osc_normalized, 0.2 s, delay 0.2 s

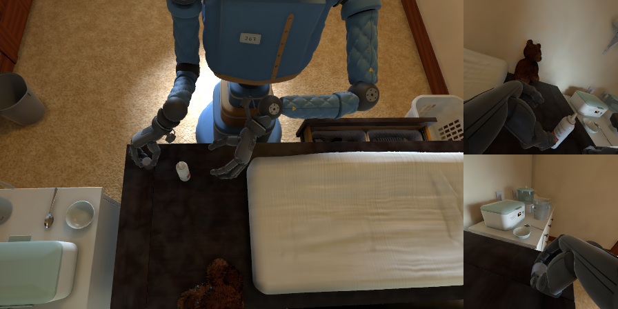R 477 -393 30, 50 -3 -87, -4 -100 0, 23, tips 17 26 123, 25 64 125, 6 67 124, -14 58 121. L 509 -169 132, 11 -86 -50, -99 -13 0, 64, tips 17 -6 124, 27 -87 125, 6 -87 125, -16 -87 121. Camera 786 -175 913, -35 7 -93, 4 100 6

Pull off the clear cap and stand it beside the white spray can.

[0.000, 0.000, 0.000, 0.000, 0.000, 0.000, 0.46, -0.004, -0.042, 0.007, 0.003, 0.023, 0.007, 0.000, 0.019, 0.004, -0.001, 0.013, 0.000, 0.000, 0.000, 0.000, 0.000, 0.000, 0.000, -0.34, 0.000, 0.000, 0.000, 0.000, 0.000, 0.000, 0.000, 0.000, 0.000, 0.000, 0.000, 0.000]
